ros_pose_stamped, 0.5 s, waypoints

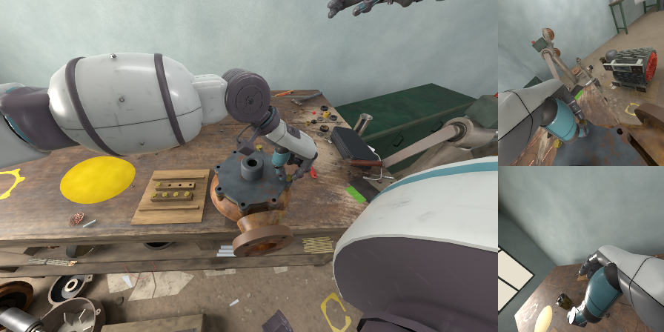R 546 -679 507, 31 87 -38, 94 -34 -2, 84, tips 21 6 153, 30 110 155, 6 110 155. L 360 -316 200, 2 -5 -100, 59 80 -3, 2, tips 22 -43 154, 24 -75 155, 9 -56 78. Base. Head -38 48. Camera 202 -49 557, 53 -42 -74, -62 -78 0
right_pose: {position: {x: 0.5462, y: -0.6791, z: 0.5072}, orientation: {x: -0.684, y: -0.472, z: -0.451, w: 0.325}}
right_gripper: {position: 0.0839}
right_thumb: {thumb_x: 0.0210, thumb_y: 0.0058, thumb_z: 0.1532}
right_index: {index_x: 0.0302, index_y: 0.1099, index_z: 0.1550}
right_middle: {middle_x: 0.0057, middle_y: 0.1102, middle_z: 0.1548}
left_pose: {position: {x: 0.3600, y: -0.3156, z: 0.2000}, orientation: {x: 0.312, y: 0.950, z: -0.019, w: 0.015}}
left_gripper: {position: 0.0019}
left_thumb: {thumb_x: 0.0224, thumb_y: -0.0432, thumb_z: 0.1536}
left_index: {index_x: 0.0243, index_y: -0.0748, index_z: 0.1551}
left_middle: {middle_x: 0.0087, middle_y: -0.0561, middle_z: 0.0784}
base: {forward: 0.0000, left: 0.0000, turn_left: 0.000}
head: {pan: -0.670, tilt: 0.837}

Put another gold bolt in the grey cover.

right_pose: {position: {x: 0.5466, y: -0.6792, z: 0.5071}, orientation: {x: -0.684, y: -0.472, z: -0.451, w: 0.325}}
right_gripper: {position: 0.0835}
right_thumb: {thumb_x: 0.0206, thumb_y: 0.0057, thumb_z: 0.1532}
right_index: {index_x: 0.0302, index_y: 0.1101, index_z: 0.1549}
right_middle: {middle_x: 0.0055, middle_y: 0.1109, middle_z: 0.1548}
left_pose: {position: {x: 0.3596, y: -0.3156, z: 0.2078}, orientation: {x: 0.312, y: 0.950, z: -0.019, w: 0.015}}
left_gripper: {position: 0.0035}
left_thumb: {thumb_x: 0.0223, thumb_y: -0.0421, thumb_z: 0.1536}
left_index: {index_x: 0.0242, index_y: -0.0759, index_z: 0.1551}
left_middle: {middle_x: 0.0087, middle_y: -0.0561, middle_z: 0.0783}
base: {forward: 0.0002, left: 0.0001, turn_left: 0.000}
